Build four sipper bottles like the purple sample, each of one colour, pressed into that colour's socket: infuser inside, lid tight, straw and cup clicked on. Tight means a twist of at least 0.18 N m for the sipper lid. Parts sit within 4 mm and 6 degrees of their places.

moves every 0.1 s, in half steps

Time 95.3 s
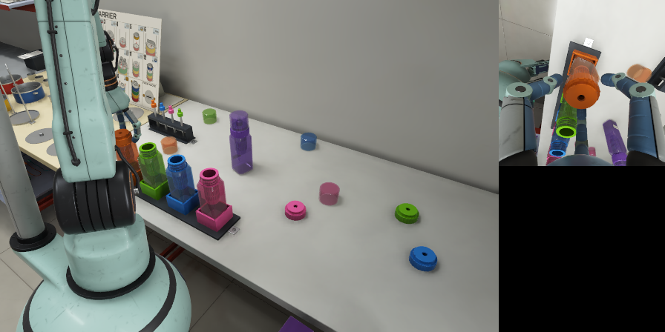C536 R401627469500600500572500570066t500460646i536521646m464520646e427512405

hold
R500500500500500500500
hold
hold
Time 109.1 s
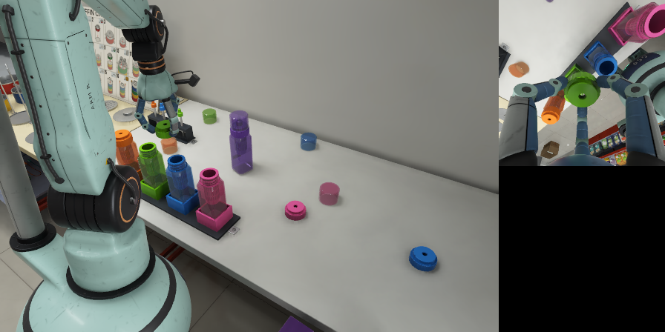C536 R437609451502600500467501406050t500467646i530516646m472517646e434505374

R416512520498456504500
R441528515498460504500
R473522509500476502500
R490508503
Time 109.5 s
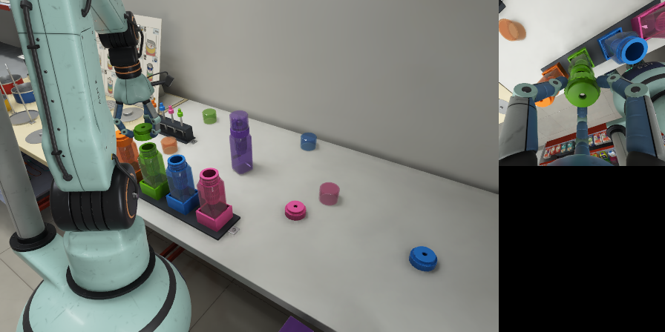C536 R423613454501600500493500400050t500467646i530516646m472517646e435506379

hold
Rm513491495
R500504502
R500526502
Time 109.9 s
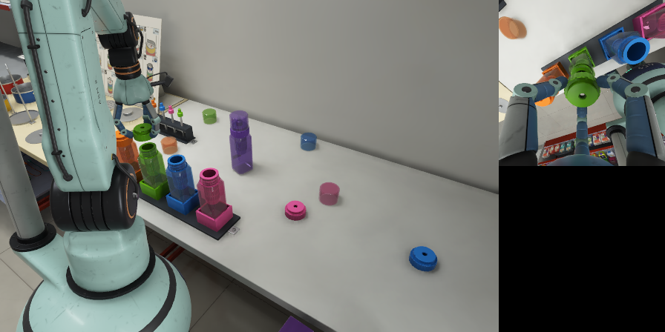C536 R423614454500600500494500400050t500467646i529516646m472517646e435506380

R500546502
R500542502
R500528500
R500520498
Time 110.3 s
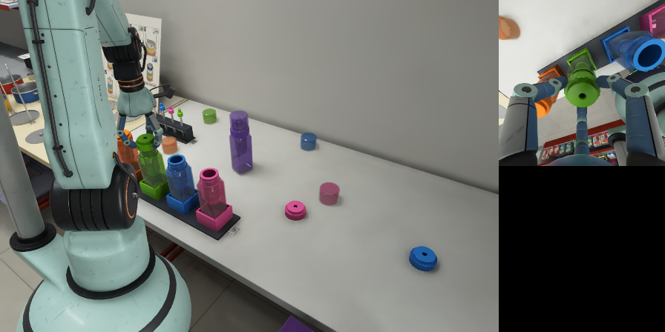C536 R423622454500600500494500400050t500467646i529516646m472517646e434507385

R500520498
R500514500
Ri485492495m512494497
hold
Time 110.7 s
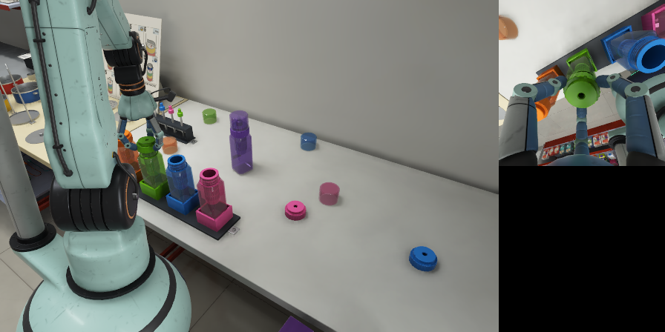C536 R423624454500600500494500400050t500466647i530515645m472516644e434507387

hold
R500508500500550500500
R500508500500600500500
R500504502502618500500
